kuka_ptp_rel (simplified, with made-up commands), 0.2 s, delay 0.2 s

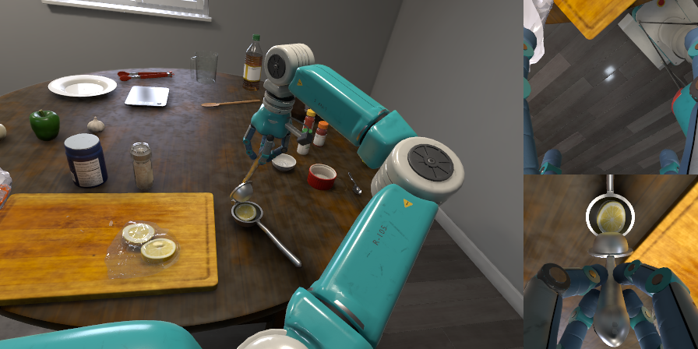R joints 100 78 -75 84 -72 96 136, 506 -382 1131, 12 7 -99, 27 96 10, 17, tips 0 -12 122, 12 0 124, 0 18 124, -18 0 124. L joints 116 65 -66 106 -53 106 -16, 350 188 1210, 0 0 -100, 0 -100 0, 126, tips 0 73 123, 73 0 123, 0 -73 123, -73 0 123. Torso joints 420. Camera -46 -190 1487, 77 -28 -57, -25 -96 13

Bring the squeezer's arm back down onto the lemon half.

R: GRIP(23.4)
R: SET_thumb({thumb_x 0.0, thumb_y -3.5, thumb_z 1.2})
R: SET_index({index_x 8.9, index_y 0.0, index_z 1.1})
R: SET_middle({middle_x 0.0, middle_y -1.4, middle_z 0.9})
R: SET_ring({ring_x 1.4, ring_y 0.0, ring_z 0.9})
